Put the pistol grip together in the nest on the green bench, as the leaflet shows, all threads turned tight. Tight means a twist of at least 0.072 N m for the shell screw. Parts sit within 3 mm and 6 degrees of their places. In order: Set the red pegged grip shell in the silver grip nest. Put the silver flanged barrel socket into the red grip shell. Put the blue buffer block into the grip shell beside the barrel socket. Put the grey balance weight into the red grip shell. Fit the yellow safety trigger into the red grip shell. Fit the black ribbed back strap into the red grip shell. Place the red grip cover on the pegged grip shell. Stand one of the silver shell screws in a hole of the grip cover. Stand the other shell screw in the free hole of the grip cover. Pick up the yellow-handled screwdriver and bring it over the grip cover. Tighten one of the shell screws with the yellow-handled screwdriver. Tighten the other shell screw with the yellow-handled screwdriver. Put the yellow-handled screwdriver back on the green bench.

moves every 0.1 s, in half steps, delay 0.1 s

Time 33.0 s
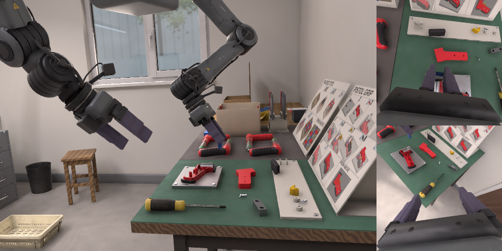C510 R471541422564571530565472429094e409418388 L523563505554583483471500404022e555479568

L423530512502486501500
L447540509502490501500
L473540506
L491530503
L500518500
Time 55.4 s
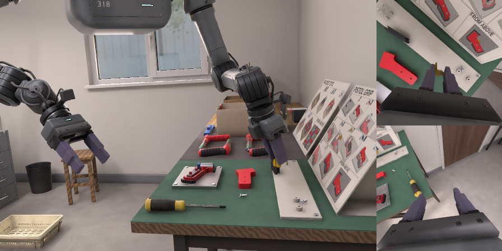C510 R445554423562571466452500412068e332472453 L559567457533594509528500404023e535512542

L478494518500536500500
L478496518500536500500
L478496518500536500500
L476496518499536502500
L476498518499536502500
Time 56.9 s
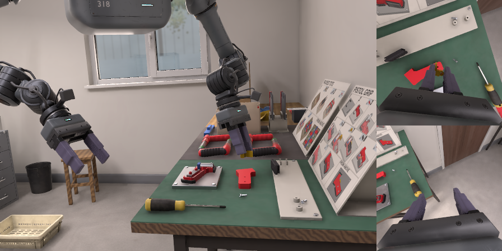C510 R445554424562571466452500412068e332472453 L538565473524594476430500429023e547500571

L474500517499536502500
L473502519499536502500
L473502519500536500500
L475500522500538500500
L475502522500538500500
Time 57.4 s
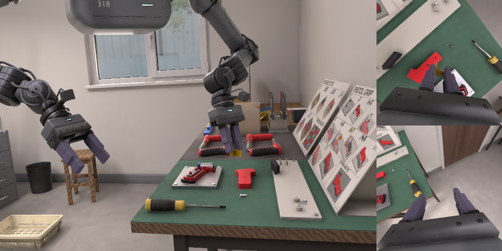C510 R445554424562571466452500412068e332472453 L531565478514594469410500457023e559491573

L473502519500536500500e520478508
L473502519500536500500
L472504523500536500500
L475502522500536500500
L473504521501536502500
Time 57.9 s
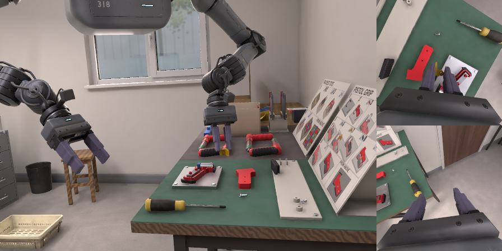C510 R445554424562571466452500413068e332472453 L524566484503594466400500492023e566484575

L473506521501536502500
L474506524500536500500
L474506524500536500500
L475508522500536500500
L475510522500538500500
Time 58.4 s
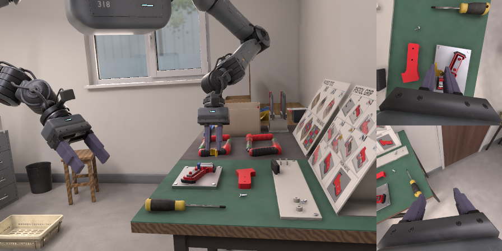C510 R445554424562571466452500412068e332472453 L517567490491594468404500526023e569480575

L474514524500536500500
L474518524500534500500
L480526519500528500500
L486534512500522500500
L492530506
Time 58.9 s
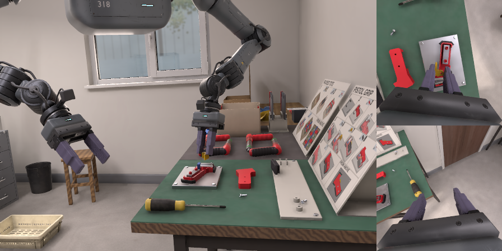C510 R445554424562571466452500413068e332472453 L510572496481594472417500556023e569480574

L497522503
L500512500
hold
hold
L500500500
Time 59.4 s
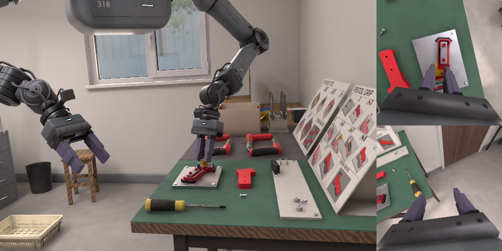C510 R445554424562571466452500413068e332472453 L509577497480594473420500560023e568482574

hold
L500502500
L498504499501500498500
L498508499
L500514500
L500520500
L500522500
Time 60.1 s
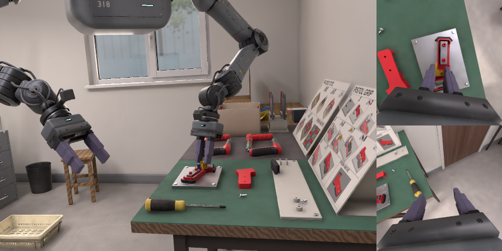C510 R445554424562571466452500413068e332472453 L509579497481594473420500560023e567483574

L500520500
L500518500
L500510500
hold
hold
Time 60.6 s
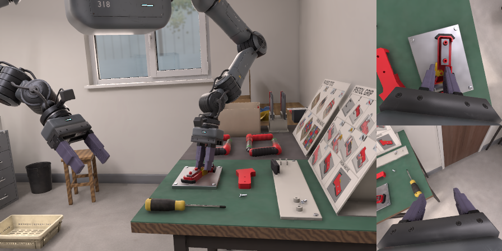C510 R445554424562571466452500413068e332472453 L509584497480594473420500560023e565485573

L500500500500500500510
L500500500500500500509
hold
hold
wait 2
L500492500
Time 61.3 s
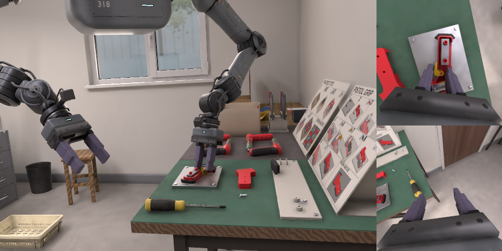C510 R445554424562571466452500413068e332472453 L509584497480594473420500560032e565485573

L500474500
L513452500498496501500e517472512
L534432498494490505500e534446519
L559434499489484507500
L585452494484476510500
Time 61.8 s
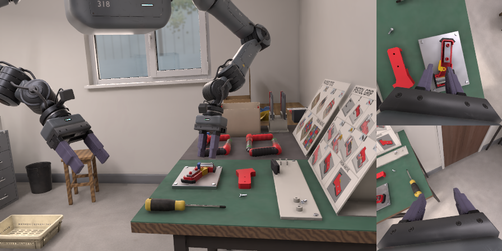C510 R445554424562571466452500412068e332472453 L513572497480593469417500555032e570479576

L600472495480472511500
L604486496478470510500
L606494496478470510500
L606498494477470508500
L606504494477470506500
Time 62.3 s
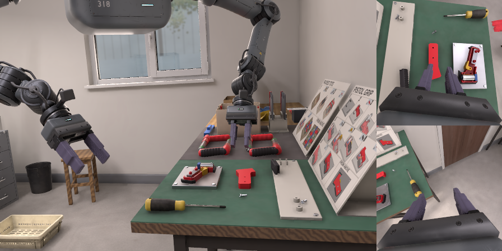C510 R445554424562571466452500412068e332472453 L541566495483583447405500531032e580456579

L606510496477470506500
L593520497480472504500
L572534497485478502500
L542538498490486499500
L517532499
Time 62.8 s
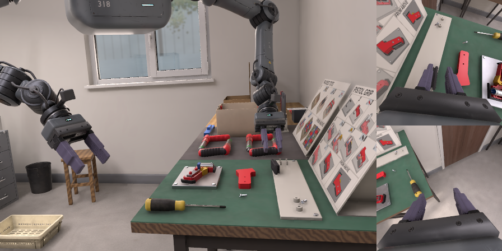C510 R445554424562571466452500413068e332472453 L566572495495572430400500507032e579456581

L502520501
L500508500
hold
L500500500
hold
L500506500
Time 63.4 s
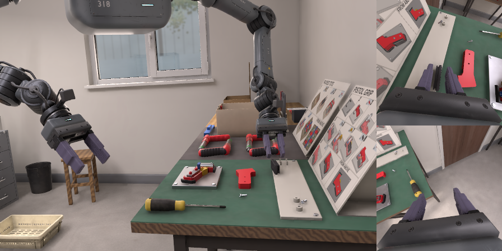C510 R445554424562571466452500413068e332472453 L567575494496571430400500506032e577461582

L499518502
L498524501499500502500
L498524501
L500516500
hold
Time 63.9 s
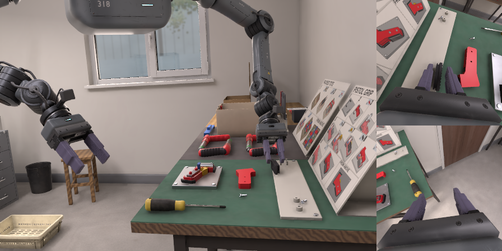C510 R445554424562571466452500413068e332472453 L567580495495571429400499506032e575465582

hold
L500500500500500500477
hold
hold
hold
hold
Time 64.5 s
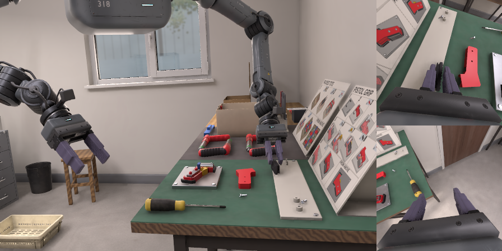C510 R445554424562571466452500413068e332472453 L567581495495571429400499506014e574466582

hold
L500498500
L500482500
L496464501
L479440500500504500500
L453426496500510500500
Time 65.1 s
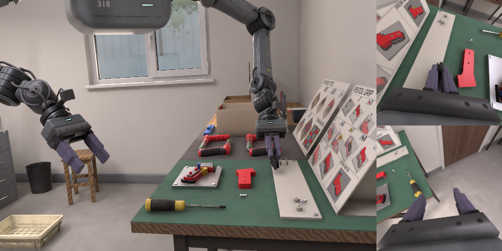C510 R445554424562571466452500412068e332472453 L566575495495571430400499506014e576462582

L425434492500514500500
L402456491500516500500
L390474492500518500500
L387486493500520500500
L388494491500520500500
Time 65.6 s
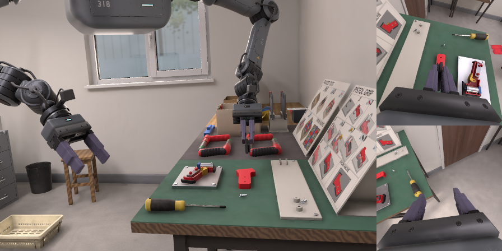C510 R445554424562571466452500413068e332472453 L541562493485571431402500521014e580454582

L386500491499518502500
L386504491499518502500
L388506491500520500500
L392514492500520500500
L397524494500518500500
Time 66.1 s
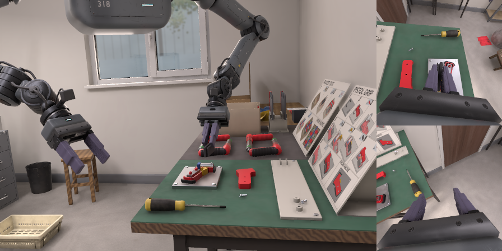C510 R445554424562571466452500413068e332472453 L510562490473571435408500538014e571469584

L424540496500512500500
L455550497500508500500
L479542500
L496528501
L502514501
